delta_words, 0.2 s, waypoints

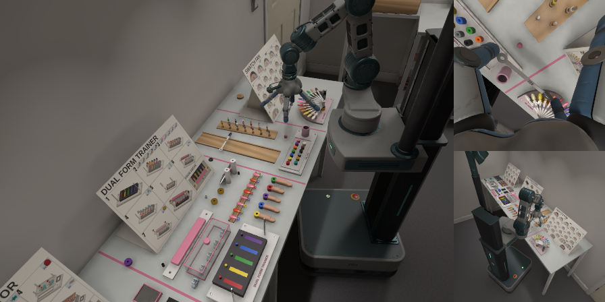R 199 812 1120, 3 100 -2, 33 1 95, 132, tips 0 -75 157, 122 0 140, 0 76 157, -122 0 140. Base. Camera 1721, -7 68 73, 99 10 0

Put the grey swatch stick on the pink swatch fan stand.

R right 37 up 2 away 42 tipaway 1 ccw 3 tipleft 1 close 2t500500500i500500500m500498500r500500500 B500500500
